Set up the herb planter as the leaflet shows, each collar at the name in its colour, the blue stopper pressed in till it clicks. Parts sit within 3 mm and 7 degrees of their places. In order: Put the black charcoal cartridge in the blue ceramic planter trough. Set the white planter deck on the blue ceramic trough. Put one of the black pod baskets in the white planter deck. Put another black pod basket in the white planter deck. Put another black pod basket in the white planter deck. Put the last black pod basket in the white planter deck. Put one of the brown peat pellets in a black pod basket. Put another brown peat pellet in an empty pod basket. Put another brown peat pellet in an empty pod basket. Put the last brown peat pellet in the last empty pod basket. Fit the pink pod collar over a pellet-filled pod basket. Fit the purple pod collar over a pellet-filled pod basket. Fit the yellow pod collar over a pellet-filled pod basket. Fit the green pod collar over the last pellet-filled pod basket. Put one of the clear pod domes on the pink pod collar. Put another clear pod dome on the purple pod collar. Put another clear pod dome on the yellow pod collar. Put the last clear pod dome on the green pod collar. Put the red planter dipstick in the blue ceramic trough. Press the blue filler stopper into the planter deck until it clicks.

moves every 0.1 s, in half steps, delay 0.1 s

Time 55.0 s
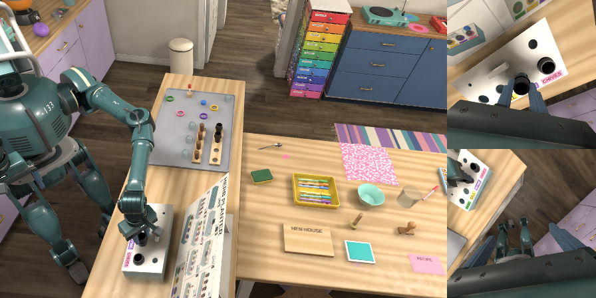C547 R378682364499600500433500426110e306638346 L450746372500600502427501431030e443681445

L500526500
L500518500
L500510500
hold
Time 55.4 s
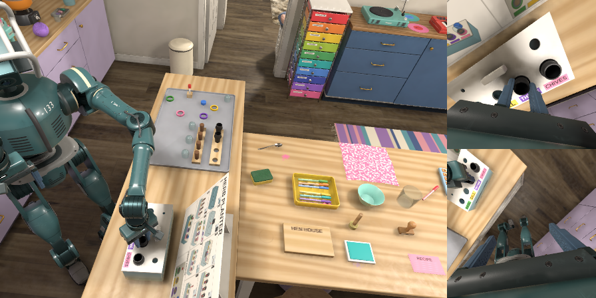C547 R378682364499600500433500426110e306638346 L450751372500600501427501431030e442685445

hold
L500502500500498500513
hold
hold
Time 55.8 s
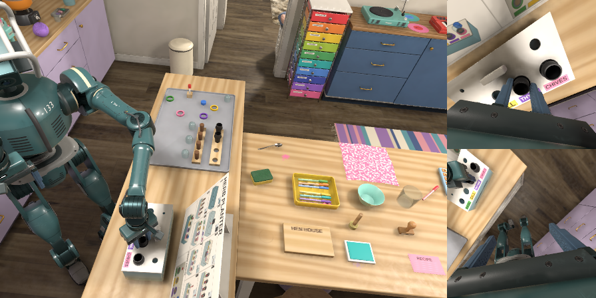C547 R378682364499600500433500426110e306638346 L450751372500600501428501431039e442685445

hold
L500486500
L500466500
L505454507
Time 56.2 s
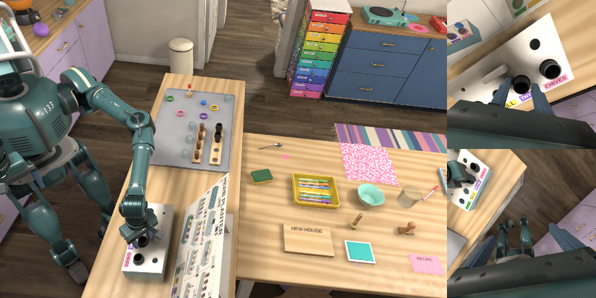C547 R378682364499600500433500426110e306638346 L450748372500600501428501431043e443683445

L509458522500498500500
L520468543500492500500
L531482569500486500500
L539490588500482500500e545478587
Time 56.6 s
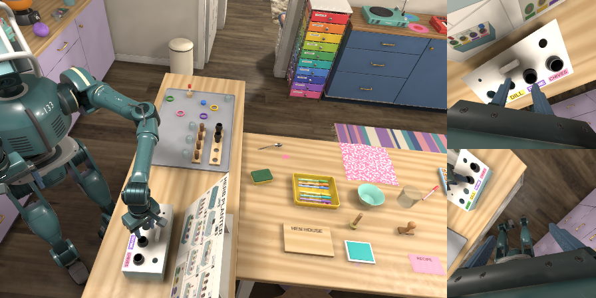C547 R378682364500600500433500426110e306638346 L453741379500600501431501428043e446679451

L542496596501480501500
L542498596501480501500
L544502597500480500500
L544504597500480500500
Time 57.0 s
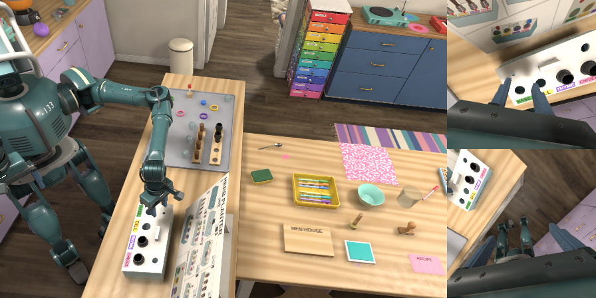C547 R378682364499600500433500426110e306638346 L462740400500600501442500418043e455676471

L542506599501480501500
L542506599501480501500
L544506597500482500500
L544506597500482500500
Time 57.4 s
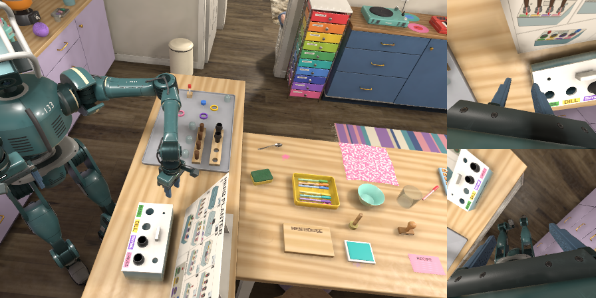C547 R378682364500600500433500426110e306638346 L472741422499600500456500410043e459676492

L544506597500480500500e491502581
L544508597501480499500e486502577
L542508596501480499500e482506576
L544508597500480500500
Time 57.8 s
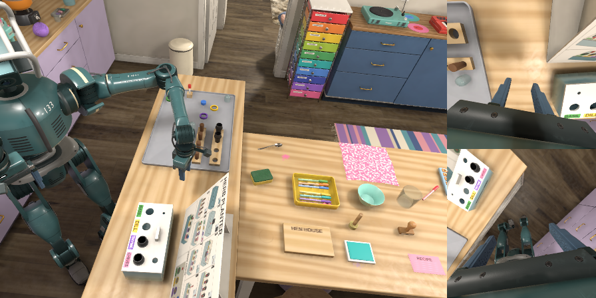C547 R378682364500600500433500426110e306638346 L481743443500600500469500405043e457677511

L544508597500480500500
L544510597501480501500
L544508597500482500500
L544508597501482499500
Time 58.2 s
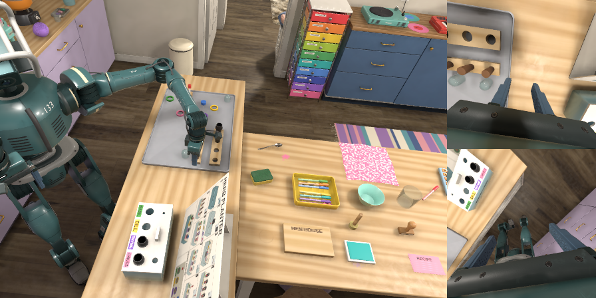C547 R378682364500600500433500426110e306638346 L491745465499600500484499401043e452680526

L542508599501480499500
L542508596500480500500
L544510597500480500500
L544510597500480500500
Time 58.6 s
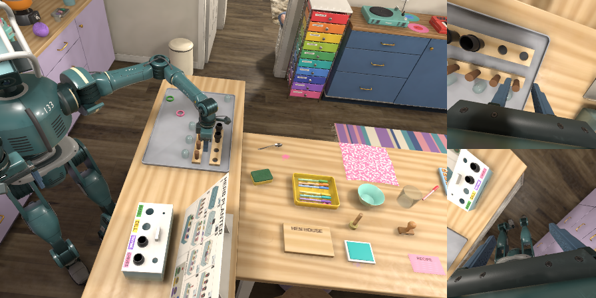C547 R378682364500600500433500426110e306638346 L500747486500600499499499400043e446683536

L542510596500480500500
L539512588501482499500
L534514578501484499500
L528512561501488499500
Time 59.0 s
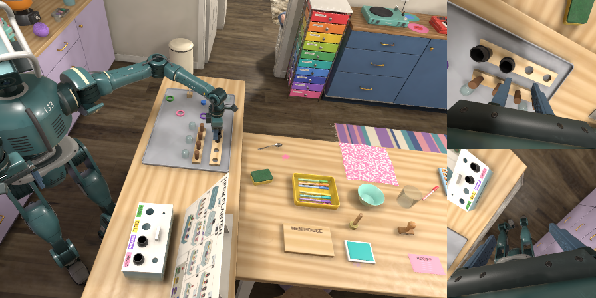C547 R378682364500600500433500426110e306638346 L510750509500600499515499401043e443685541

L520508543500492500500
L512504525500494500500
L505502510
hold
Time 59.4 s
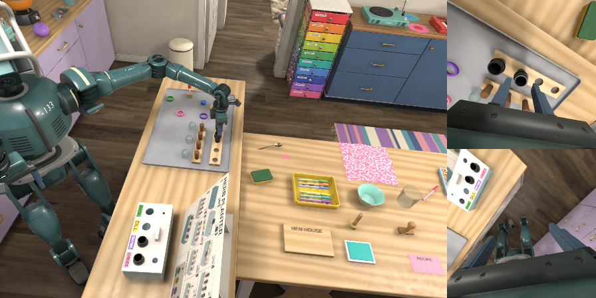C547 R378682364499600500433500426110e306638346 L513751515500600499519499402043e443685540

hold
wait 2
L499518499501502499500
L499534499
L497538500
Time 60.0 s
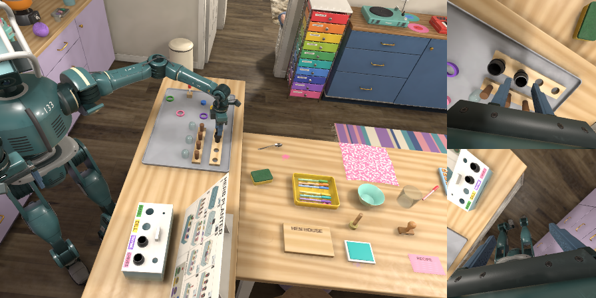C547 R378682364500600500433500426110e306638346 L512753515500600500519500402043e443685540

L500530500
L500516500
hold
hold
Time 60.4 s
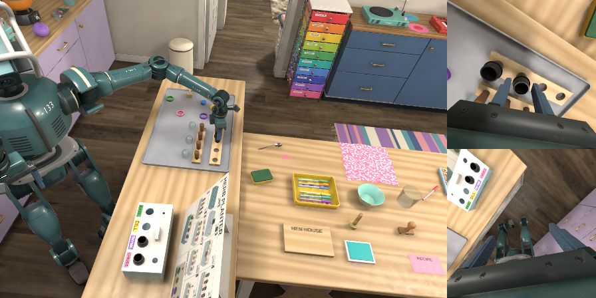C547 R378682364499600500433500426110e306638346 L512759515500600500518500402043e443686540

hold
hold
L500500500500500500484
hold
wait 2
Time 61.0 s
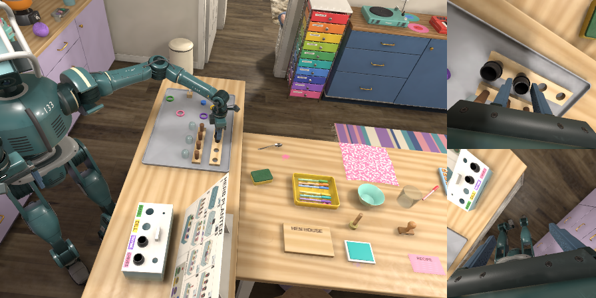C547 R378682364499600500433500426110e306638346 L512759515500600500518500402030e443686540

hold
hold
L500490500
L500470500
L495456490500504500500
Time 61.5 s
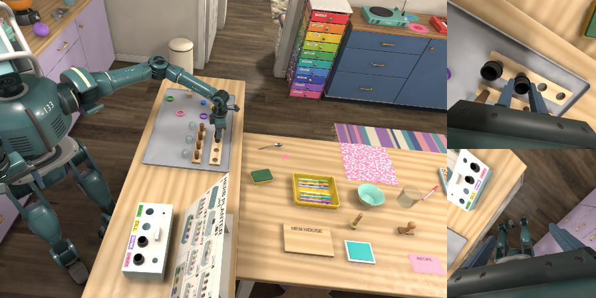C547 R378682364499600500433500426110e306638346 L512758515500600500518500402030e443686540

L488454475500508500500
L477456451501514501500
L466458431501520501500
Re501500501 L461460418500522500500e504488496
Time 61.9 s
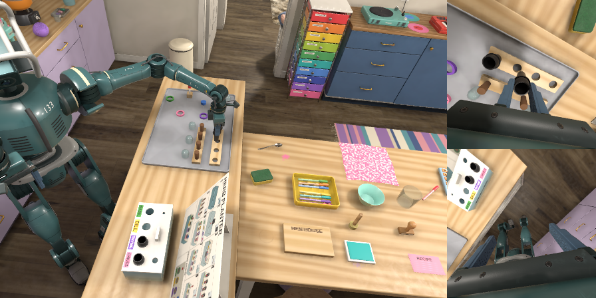C547 R378682364499600500433500426110e306638346 L509748509500600500513500401030e442685541

L457462414499524501500e507486490
L457466411499526501500
L454476409500526503500
L452484407501526501500
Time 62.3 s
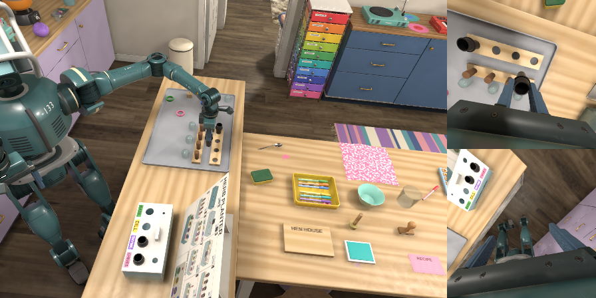C547 R378682364499600500433500426110e306638346 L500740490501600500494500400030e444682539

L454492406500526500500
L455494404499526501500
L454494406499528501500
L454494406499528501500e525482449
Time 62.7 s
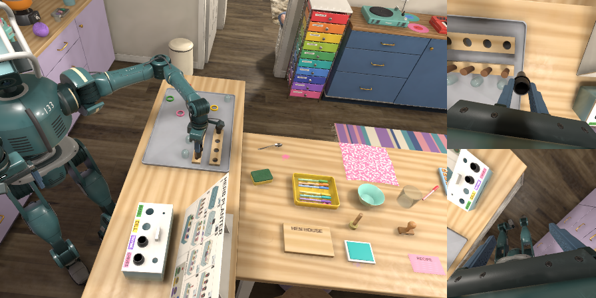C547 R378682364499600500433500426110e306638346 L490737470500600501474501403030e449680531

L454494406499526501500e526478439
L454492406500526500500
L455494407500526500500
L454494406500526500500
